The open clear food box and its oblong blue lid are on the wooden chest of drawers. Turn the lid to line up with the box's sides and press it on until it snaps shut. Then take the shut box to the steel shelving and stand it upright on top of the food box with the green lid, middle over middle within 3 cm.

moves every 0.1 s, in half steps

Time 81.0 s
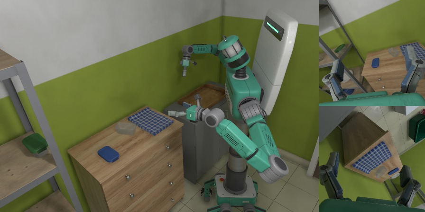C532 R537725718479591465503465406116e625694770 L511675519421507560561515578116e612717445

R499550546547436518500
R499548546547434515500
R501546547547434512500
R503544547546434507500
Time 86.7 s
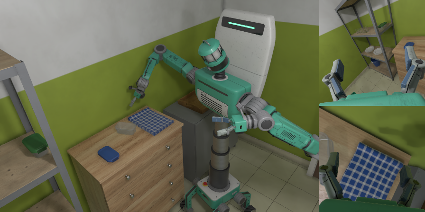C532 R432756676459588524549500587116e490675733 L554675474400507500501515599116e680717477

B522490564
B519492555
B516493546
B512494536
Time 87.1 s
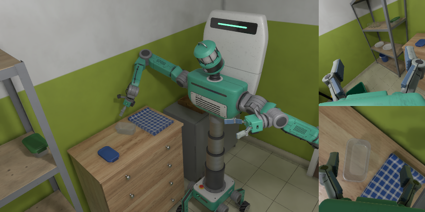C532 R415756647455588517534500594116e463675712 L569675468402507483485515598116e693717491

B509495526
B505498514
hold
hold
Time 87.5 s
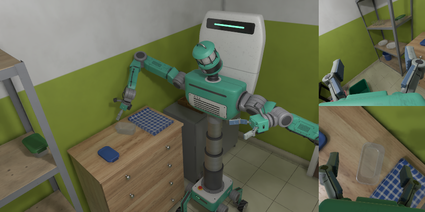C532 R411756637454588514529500596116e455675705 L574675466403507478480515597116e696717496

hold
hold
hold
hold
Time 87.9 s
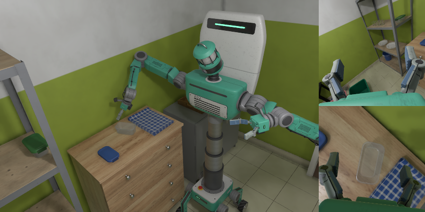C532 R412755637454588514529500596116e455675706 L575675466403507478480515597116e696717496

hold
hold
R496502489500504500500
R489506473500508500500
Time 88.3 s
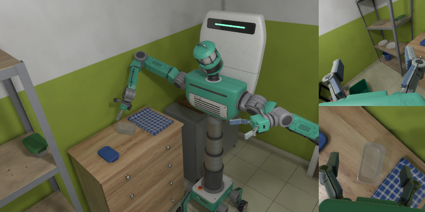C532 R411756636454588515531500595116e455674704 L575675466403507478480515597116e696717496

R481514451498514499500
R475518433498518499500
R468524415498522499500e462486372
R463528403497526497500e464502363
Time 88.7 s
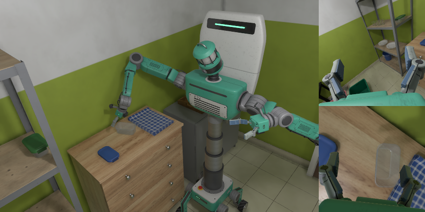C532 R405761621458588521545500589116e448669682 L574675466403507478480515597116e696717496

R462530397495528496500e471516361
R462530397497528497500e480526363
R461530399497528497500e486540368
R460530400497526497500e492554373
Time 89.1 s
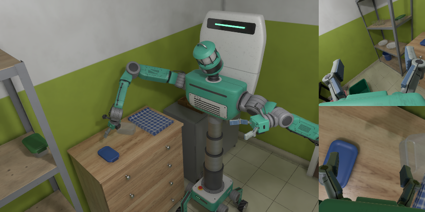C532 R396768598466590528562499578116e444674653 L575675466403507478480515597116e696717496

R460538403496524499500
R464546411497520500500
R471552430497514500500
R478554451
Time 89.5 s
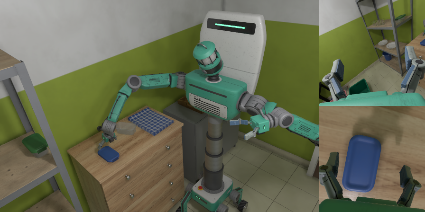C532 R390779580471590531572499569116e445688630 L575675465403507478480514597116e696717496

R483544473
R487528487
R493510497
hold
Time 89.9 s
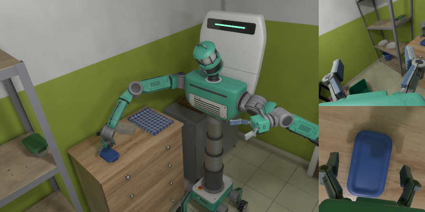C532 R388785576471590531572500569116e446697623 L575675466403507478480514597116e696717496

hold
hold
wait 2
R499498504
R498498506
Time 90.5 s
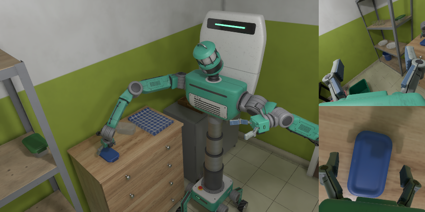C532 R388785577470590531572500569116e446697623 L575675466403507478480514597116e696717496

hold
hold
hold
R502508504
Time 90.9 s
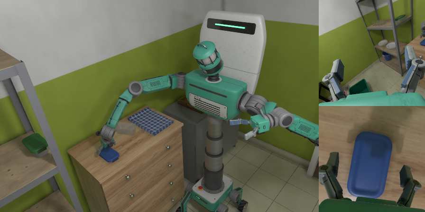C532 R387785577470590531572500569116e446697623 L575675466403507478480514597116e696717496

R502520504
R502534504
R503538503
R503532503e502536491
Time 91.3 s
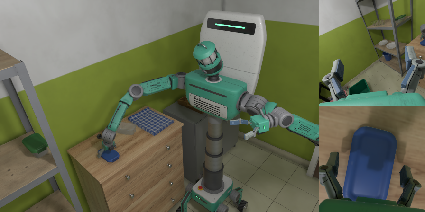C532 R388793577470590531572500569116e447701621 L575675466403507478480514597116e696717496

R502524504
hold
hold
hold
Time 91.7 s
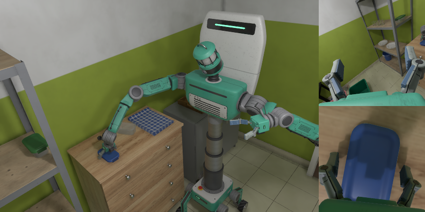C532 R388795577470590531572500569116e447704622 L575675466403507478480514597116e696718496

R500498503
hold
R500498503500500500472
hold
hold
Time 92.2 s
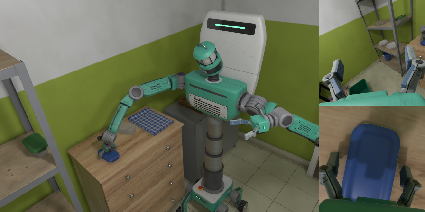C532 R388795577470590531572500569116e447704621 L575675466403507478480514597116e696718496

hold
hold
hold
R502496504
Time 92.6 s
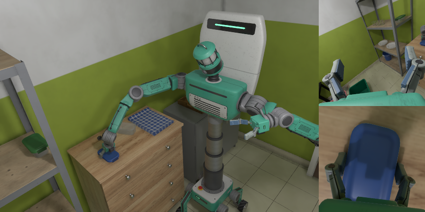C532 R388795577470590531572500569097e447704621 L575675466403507478480514597116e696718496

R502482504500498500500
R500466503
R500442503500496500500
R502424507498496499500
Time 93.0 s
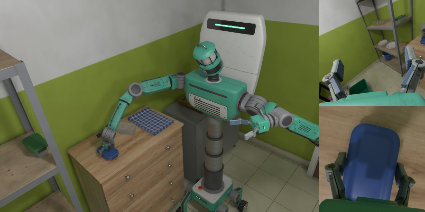C532 R388787577469590530570500571097e446699623 L575675466403507478480514597116e696718496

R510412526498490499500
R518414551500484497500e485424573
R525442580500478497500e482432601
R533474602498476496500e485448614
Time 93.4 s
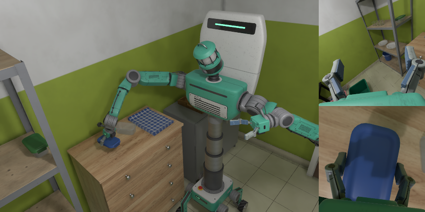C532 R392773588467591525561500580097e443683638 L575675466403507478480514597116e696717496

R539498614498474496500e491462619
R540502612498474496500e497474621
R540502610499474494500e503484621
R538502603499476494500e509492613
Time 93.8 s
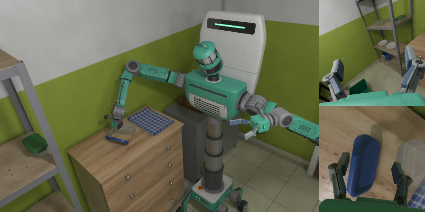C532 R400773611465592517544500590088e443676665 L575675466403507479480515597116e696717496

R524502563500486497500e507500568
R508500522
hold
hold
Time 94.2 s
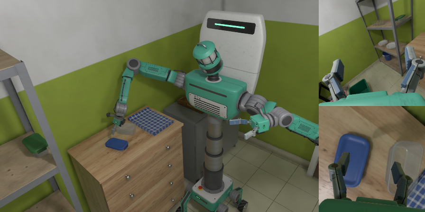C532 R402774616465592516541500591088e444676675 L574675466403507478480515597116e696717496

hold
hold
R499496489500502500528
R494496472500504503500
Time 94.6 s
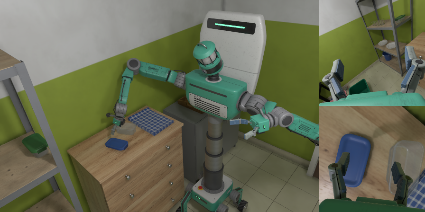C532 R401773614465592516541500591088e444676673 L575675466403507478480515597116e696717496

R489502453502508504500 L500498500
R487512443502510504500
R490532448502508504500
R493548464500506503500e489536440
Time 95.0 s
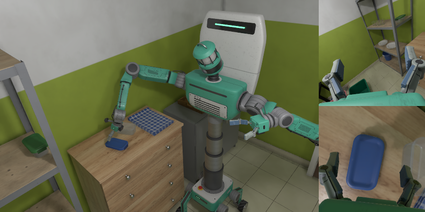C532 R399777604464591519547500589116e442677658 L574675466403507478480514597116e696717496

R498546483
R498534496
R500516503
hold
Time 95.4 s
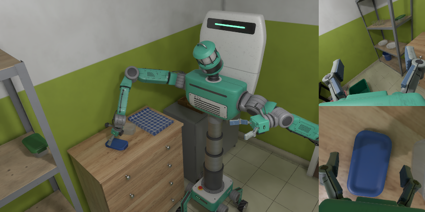C532 R399785602464591520548500588116e441682653 L575675466403507478480514597116e696717496

hold
hold
R500510503
R500524503
R500536503502500501500
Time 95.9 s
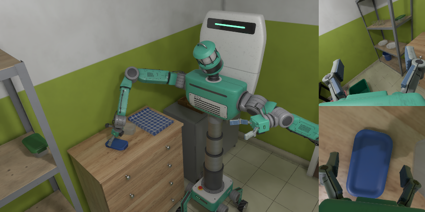C532 R399787602464591520548500588116e441683652 L575675466403507478480515597116e696717496

R500538503
R500534503
R500524503499500502500e496524492
R500512503
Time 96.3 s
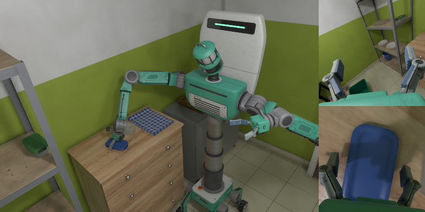C532 R399795602463591521548500588116e440687649 L575675466403507478480514597116e696717496

hold
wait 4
R500498503500500500472
hold
hold
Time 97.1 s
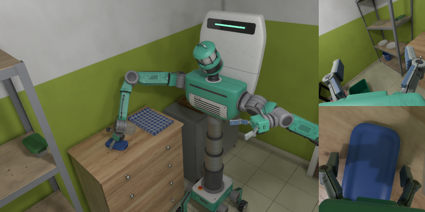C532 R399795602463590520548500588116e440688649 L575675466403507478480515597116e696717496

hold
hold
hold
hold
hold
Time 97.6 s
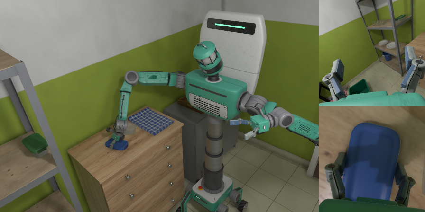C532 R399795602463590520548500588097e440688649 L575675466403507478480514597116e696717496

R500490503
R500476503
R500456503
R500438503500498500500
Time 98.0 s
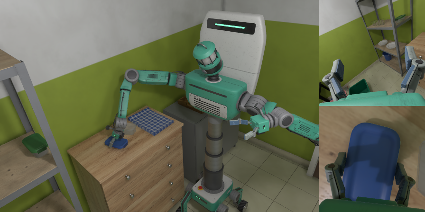C532 R398791602463590520548500588097e441685651 L575675466403507478480514597116e696717496

R503422513498496499500e507460536
R509412530500494497500e509456562
R517426555498490496500
R524460581498484496500
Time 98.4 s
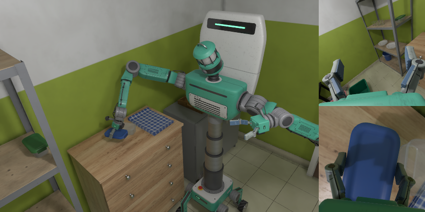C532 R400775607463591517543500590097e443676664 L575675465403507479480514597116e696717496

R528488592498484493500
R526500585498486493500e513512598
R520502565499490494500e512518577
R513504544500492497500
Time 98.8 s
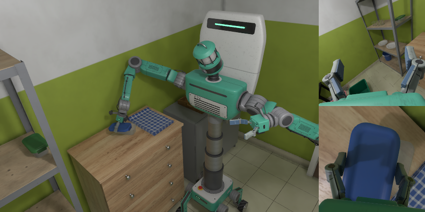C532 R406774625465593512533501594097e446677685 L575675466403507478480515597116e696717496

R508500525
R504498511
hold
hold
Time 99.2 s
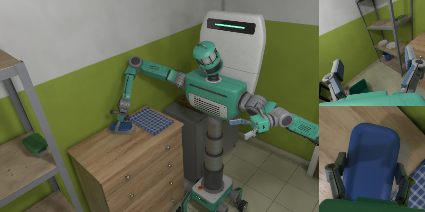C532 R406774627465593511532500595097e447678689 L574675466403507478480515597116e696717496

hold
hold
R503496503
R504496501
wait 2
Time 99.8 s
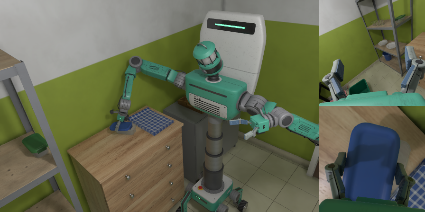C532 R407774627465593511532500595097e447678689 L575675466403507478480515597116e696717495

R502498501
hold
R502498504
R506496515
R512496530
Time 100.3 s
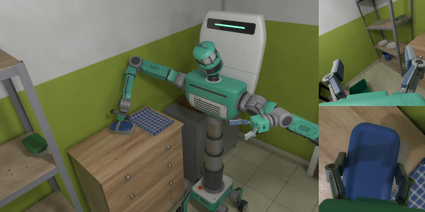C532 R407774628465593511532500595097e447678690 L574675466403507478480514597116e696717496

R517498549
R519500562e521528569
R518512554e517532555
R512524536e507526526
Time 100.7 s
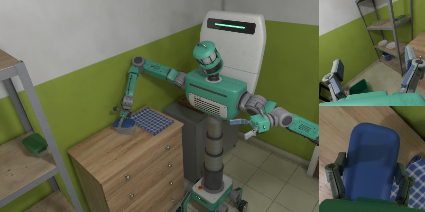C532 R411776639465593511532501595097e451683703 L575675466403507479480515597116e696717496

R506526518
R503520505
R506508499
R508500499
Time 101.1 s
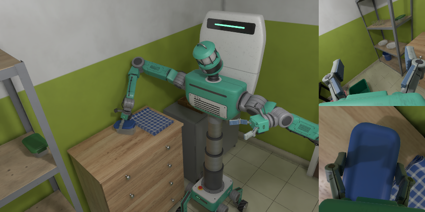C532 R411780640465593511532500595097e451685703 L574675466403507478480515597116e696717495

R508496499502498501500
R508498499
R507500498501500506500
R506502499501500508500
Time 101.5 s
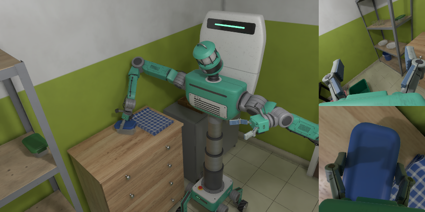C532 R412781639462592512531500595097e450684702 L574675466403507478480515597116e696717495

R504504501504500511500
R504506501504500511500
R504506501502500510500
R504506501502500510500
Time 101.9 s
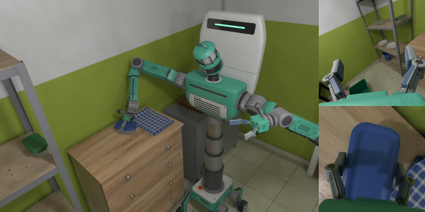C532 R413782639457589514531500595097e449684699 L574675466403507478480515597116e696717495

hold
hold
hold
R500502503
R500508503
